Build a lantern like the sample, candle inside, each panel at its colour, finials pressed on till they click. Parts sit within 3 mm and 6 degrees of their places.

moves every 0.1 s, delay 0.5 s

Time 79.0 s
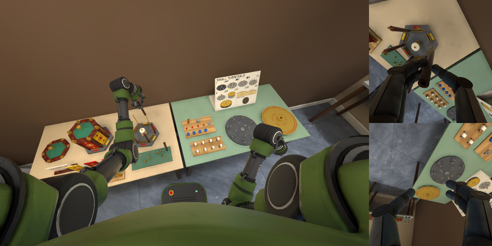C561 R604669309529591531426500567061t500460645i512538647m488538647e542658234 L421685389497600496552505586005t500510644i512487646m488488646e429645293 E497560

L500553499
L500540499t500494498
L500524499t500499499i500501499m500501499
L500512499t500507501i500495500m500495500
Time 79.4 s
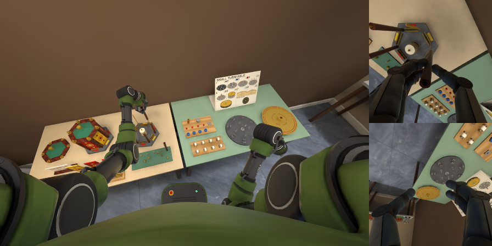C561 R604669309528591531426500567061t500460645i512538647m488538647e542658234 L422704390497600495552505586005t500510644i512488646m488488646e430645293 E497560

Lt500512501i500491500m500490500
L500499499t500513501i500491501m500490501
L500490499t500508501i500493501
L500477499i500497500m500497500
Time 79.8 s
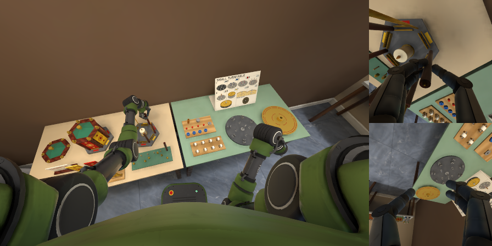C561 R604669309529591531426500567061t500460645i512538647m488538647e542658234 L422722390497600496552505586006t500510644i512488646m488488646e429643295 E497560

L500461498i500499500
L501447498
L503440494
L508439488
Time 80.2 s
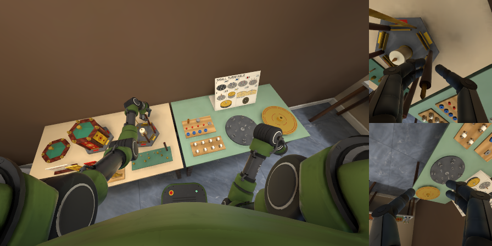C561 R604669309528591531426500567061t500460645i512538647m488538647e542658234 L422723390497600496551505586025t500522645i512480646m488479646e429643295 E497560

L517447474
L527458461
L535471450
L539481444
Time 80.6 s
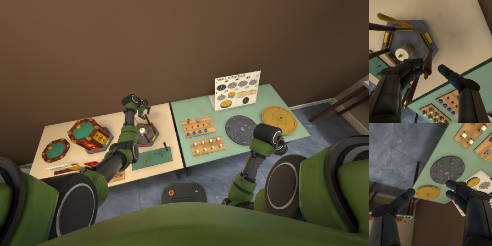C561 R604669309529591531426500567061t500460645i512538647m488538647e542658234 L422711390497600497551504586029t500524646i512478646m488478646e430645292 E497560

L541491441
L541498441
L541505442
L540511443499499499500
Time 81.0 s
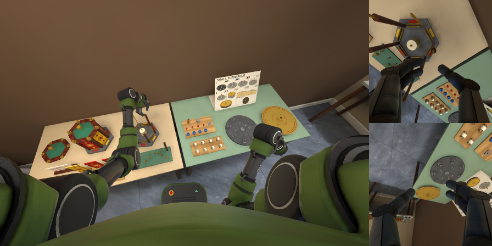C561 R605669309529591531426500567061t500460645i512538647m488538647e542658234 L427694382497600497552504586029t500524646i512478646m488478646e433651282 E497560

L539518444
L538525445
L536532448
L532536454
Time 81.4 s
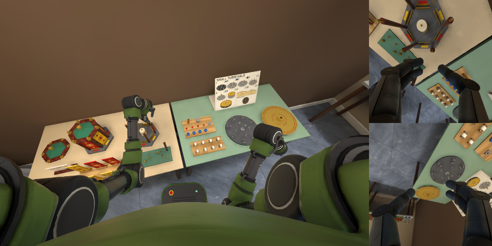C561 R604669309529591531426500567061t500460645i512538647m488538647e542658234 L440690363497600497552504586029t500524646i512478646m488478646e438657264 E497560

L523535466
L514531478
L506520489
L502510495
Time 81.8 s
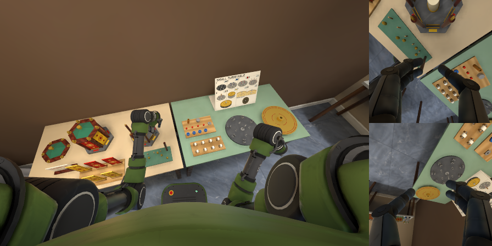C561 R604669309529591531426500567061t500460645i512538647m488538647e542658234 L455698343497600496551505586029t500524646i512478646m488478646e439659246 E497560

hold
hold
hold
L500508499500501500500
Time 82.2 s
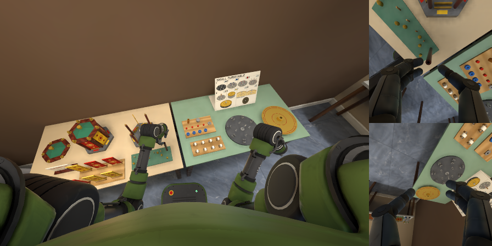C561 R604669310528591531426500567061t500460645i512538647m488538647e542658235 L461708335497600496551505586029t500524646i512478646m488478646e437659237 E497560

L500518499t500495499i500503500m500503500
L500532499t500494499i500504500m500504500
L500539499t500495500i500504500
L499538499t500496500i500504500m500504500
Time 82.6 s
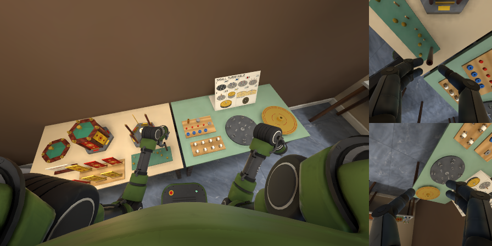C561 R604669310528591531426500567061t500460645i512538647m488538647e542658234 L461709334498600496551505586029t500524646i512478646m488478646e437659236 E497560

L500530499t500496500i500504500m500504500
L500518499t500495500i500504500m500504500
Lt500496500i500504500m500504500
Lt500496500i500504500m500504500
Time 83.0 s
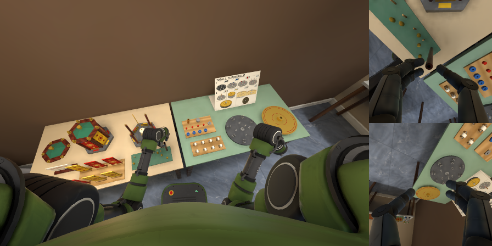C561 R604669310528591531426500567061t500460645i512538647m488538647e542658235 L461718334498600496551505586021t500519645i512481646m488481646e437659237 E497560

Lt500496500i500504500m500504500
Lt500501500i500505500m500504500
Lt500499500i500501500m500501500
Lt500495498i500503499m500502499
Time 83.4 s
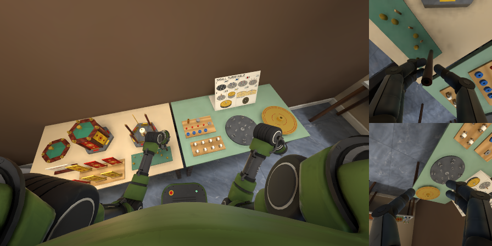C561 R604669310528591531426500567061t500460645i512538647m488538647e542658234 L461726334498600496551505586012t500514645i512485646m488485646e437659237 E497560

L499498499t500491496i500504498m500504498
L499489499t500491496m500505498
L499478499t500492497i500506498m500506498
L498463500
L495453503
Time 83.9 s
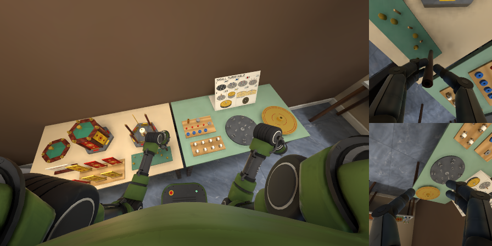C561 R604669310528591531426500567061t500460645i512538647m488538647e542658235 L461726334498600496551505586008t500513646i512488647m488488647e437659237 E497560

L487444510
L478441518
L470441526
L465445531
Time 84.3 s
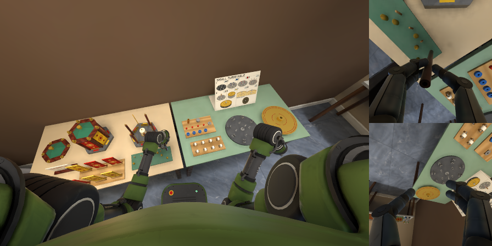C561 R604669310528591531426500567061t500460645i512538647m488538647e542658234 L461722334498600496552505586005t500510644i512488646m488488646e437659236 E497560

L461449535
L459452537
L456454538
L455456538
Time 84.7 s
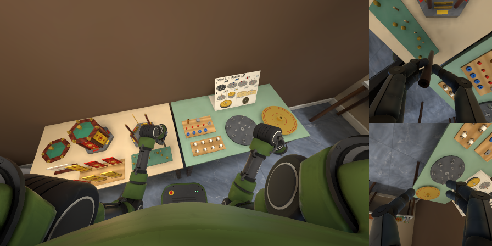C561 R604669310528591532426500567061t500460645i512538647m488538647e542658235 L455702339498600496551504586005t500510645i512488647m488488646e438659242 E497560

L453458538
L452460538
L450464539
L449468540
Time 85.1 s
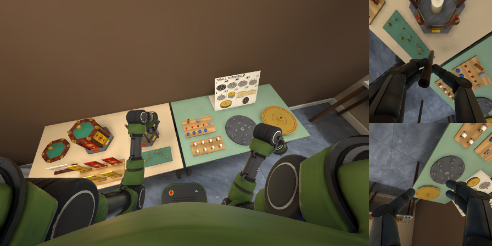C561 R604669309528591531426500567061t500460645i512538647m488538647e542658234 L444687350498600496552504586005t500510645i512488647m488488646e438658257 E497560

L447477542
L445487543
L445502542
L449514539501500501500
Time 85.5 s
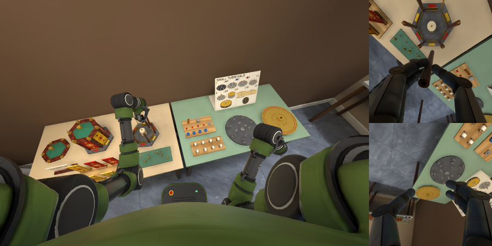C561 R604669309528591531426500567061t500460645i512538647m488538647e542658234 L429674363498600496552505586005t500510645i512488647m488488646e433654275 E497560

L461522530
L475524519
L488517509
L496509502
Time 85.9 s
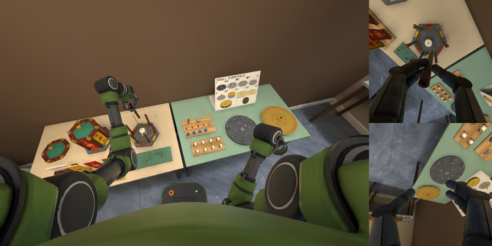C561 R604669309528591531426500567061t500460645i512538647m488538647e542658234 L412667377498600495552505586005t500510645i512488647m488488646e424645291 E497560

hold
hold
L501500499
hold
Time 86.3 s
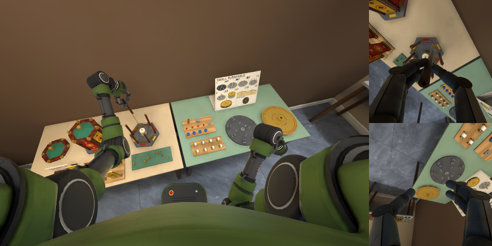C561 R605669309529591531426500567061t500460645i512538647m488538647e543658233 L399675387498600495552505586005t500510645i512488647m488488646e420640296 E497560

hold
L500502497
L500504496
L499506496
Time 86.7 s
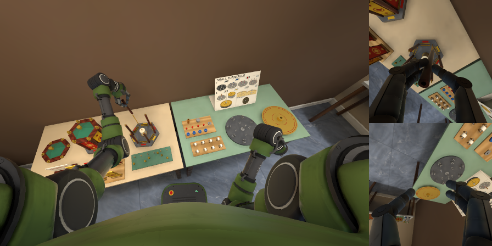C561 R604669309529591531426500567061t500460645i512538647m488538647e542658234 L398675388497600496552505586005t500510645i512488647m488488646e419641296 E497560

L500506497
L500507498
L500507499
L500507499
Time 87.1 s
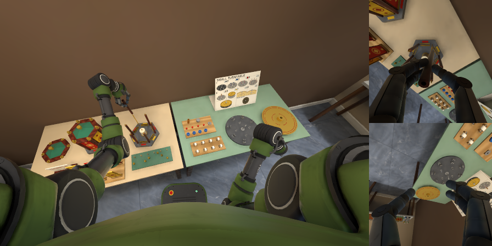C561 R605669309529591531426500567061t500460645i512538647m488538647e542658234 L398676388497600496552505586005t500510645i512488647m488488646e420641296 E497560

L500506499
L501504499
hold
hold
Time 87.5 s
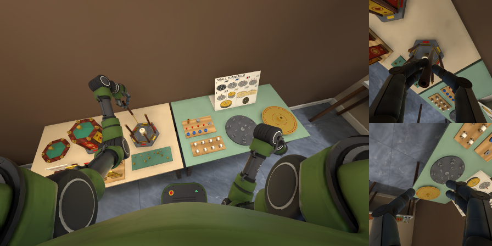C561 R605669309529591531426500567061t500460645i512538647m488538647e542658234 L398678387497600496552505586005t500510645i512488647m488488646e420641295 E497560

hold
L501509500
L502520501
L502536502
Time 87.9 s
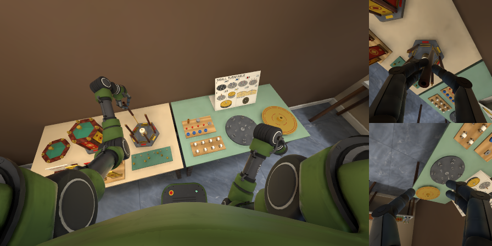C561 R605669309529591531426500567061t500460645i512538647m488538647e542658234 L398681387497600496551505586005t500510645i512488647m488488646e420642295 E497560

L502548502
L502559502
L502565500
L501566499
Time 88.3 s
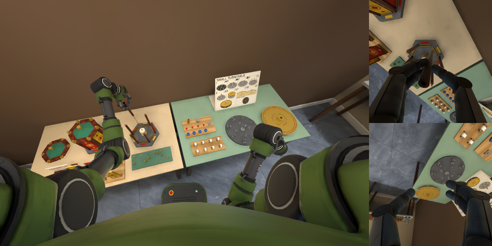C561 R605669309529591531426500567061t500460645i512538647m488538647e542658234 L399685388497600496552505586005t500510645i512488647m488488646e420642294 E497560

L501564499
L500553499
L501539499
L500523498t500498499i500502499m500502499
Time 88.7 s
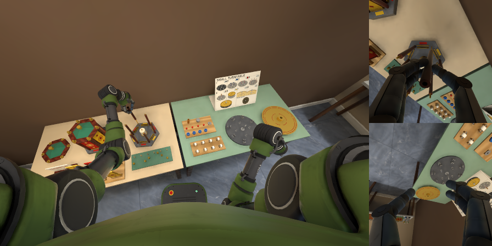C561 R605669309529591531426500567061t500460645i512538647m488538647e542658234 L399701388497600496552505586005t500510645i512488647m488488646e420642294 E497560

L501511499t500507500i500495499m500495499
Lt500512501i500490500m500491500
L501499499t500513501i500490501m500490501
L500489499t500508501i500491501
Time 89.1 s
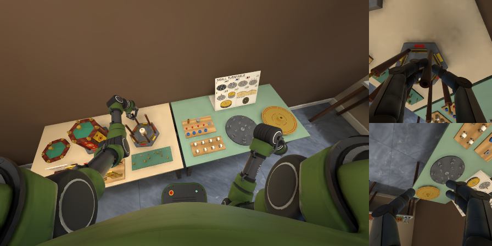C561 R605669309529591531426500567061t500460645i512538647m488538647e542658234 L399720388497600496551505586005t500510645i512488647m488488646e420640297 E497560

L500477499i500497500m500497500
L500460499
L500446497t500499500i500501500m500501500
L498439490499498499500t500495498i500504499m500504499
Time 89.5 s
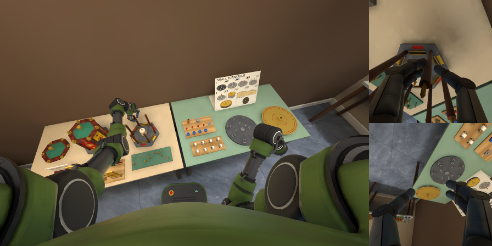C561 R605669309529591531426500567061t500460645i512538647m488538647e542658234 L399723388497600496551505586025t500522646i512480647m488479647e419639298 E497560

L494440481499496499500t500498500i500502500m500502500
L488450465498491498500t500497499i500502499
L482461450497487497500t500501500i500499500m500499500
L478473438496484496500t500501500i500500501m500500501
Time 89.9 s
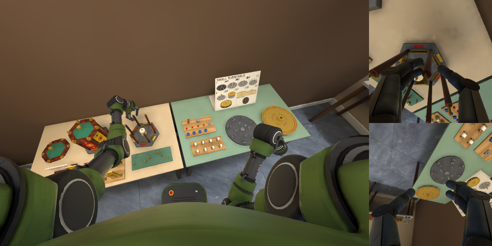C561 R605669309529591531426500567061t500460645i512538647m488538647e542658234 L399710388497600497552504586028t500523646i512478647m488478646e420642295 E497560

L476480433496483496500i500500501
L475487431497482496500
L475494431497482496500
L476502430497482496500
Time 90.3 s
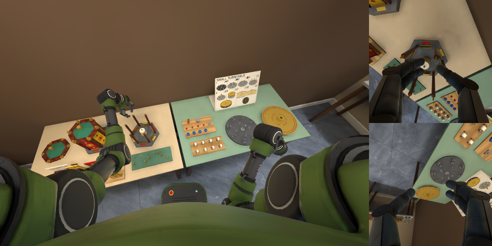C561 R604669309529591531426500567061t500460645i512538647m488538647e542658234 L396695380499600495545504589023t500520645i512480646m488480646e421647286 E497560

L476509431497482496500
L476516432497482496500
L476521434497481496500
L476524435498482496500
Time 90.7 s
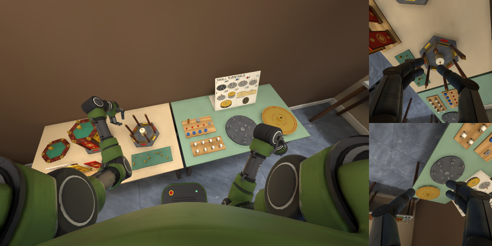C561 R605669309529591531426500567061t500460645i512538647m488538647e543658234 L388690358505600493526505596024t500521645i512480647m488480647e422653272 E497560

L477526435498482497500
L478528437498483497500
L479530441498484497500
L484529453499487497500
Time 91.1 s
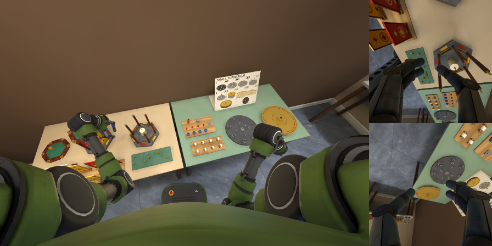C561 R605669309529591531426500567061t500460645i512538647m488538647e542658234 L378695333512599492504508600024t500521645i512480647m488480647e426657259 E497560

L489526467499491498500
L494517482
hold
hold
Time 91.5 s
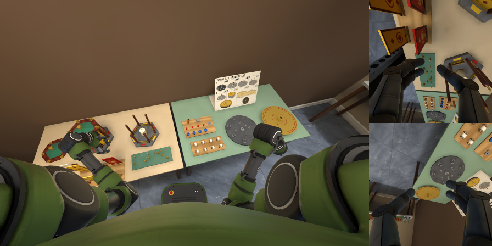C561 R605669310528591531426500567061t500460645i512538647m488538647e543658235 L372703316517598493487509599024t500521645i512480647m488480647e432659249 E497560

hold
hold
L500507499500499501500
L500517499t500497501i500505500m500506500
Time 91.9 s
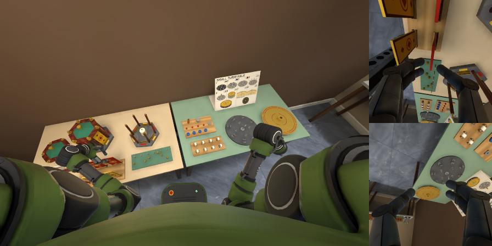C561 R605669310529591531426500567061t500460645i512538647m488538647e543658235 L369710307520598494479510597024t500521645i512480647m488480647e434659247 E497560

L500530499t500496501i500506500
L500537499t500496500m500507499
L500535499t500494500i500506500m500507500
L500527499t500494500i500506500m500506500
L500516499t500495500i500506500m500506500
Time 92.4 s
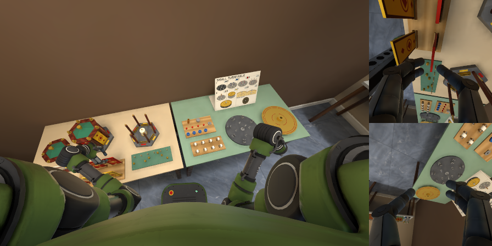C561 R605669310529591531426500567061t500460645i512538647m488538647e543658235 L368712307519598494478510597023t500521645i512481647m488481647e434659247 E497560

Lt500494500i500506500m500506500
Lt500494500i500506500m500506500
Lt500496498i500503498m500504498
L501500499t500493496i500506497m500507496
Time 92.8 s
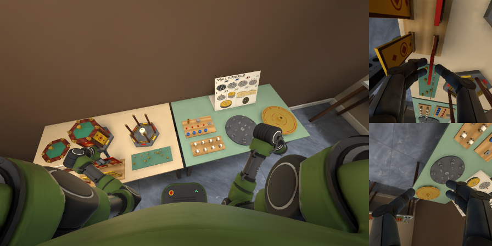C561 R605669310529591531426500567061t500460645i512538647m488538647e543658235 L368723307519598494478511597011t500515646i512487647m488488647e434659247 E497560

Lt500489494i500508495m500510494
Lt500490495m500509495
L501498499t500489495i500508496m500509496
L501490499
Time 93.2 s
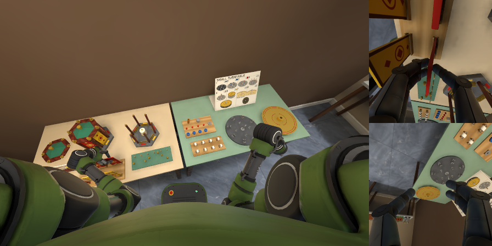C561 R604669310529591531426500567061t500460645i512538647m488538647e542658235 L368725307519598494478510597003t500511647i512492648m488492648e433659247 E497560

L501480500t500490496
L505467502
L511459506500501500500
L524458514500502500500
L536462522500503500500
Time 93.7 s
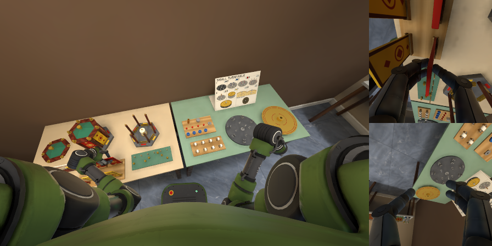C561 R605669310529591531426500567061t500460645i512538647m488538647e543658234 L369725307519598494478510597001t500510645i512492646m488492647e434659247 E497560

L547470528500504500500
L552477531500505500500
L554486534501505499500
L555494535501505499500
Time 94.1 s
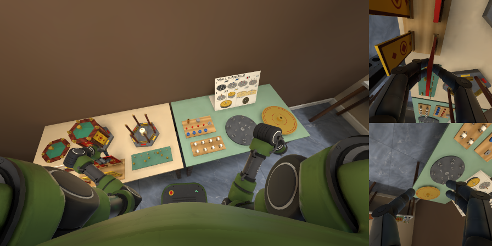C561 R605669310529591531426500567061t500460645i512538647m488538647e543658235 L370715309519598494478510597001t500510645i512492646m488492647e435659246 E497560

L554503536501505499500
L551510537500505499500
L547517538501505499500
L542522538501504499500
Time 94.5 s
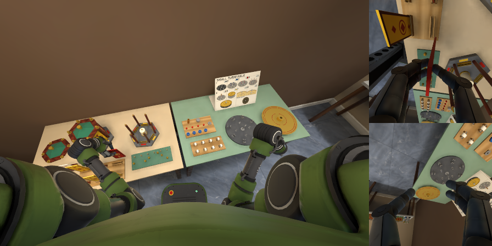C561 R604669310529591531426500567061t500460645i512538647m488538647e542658234 L385705318517598493483510598001t500510645i512492646m488492647e439659244 E497560

L531523531
L519521522
L508514512
hold
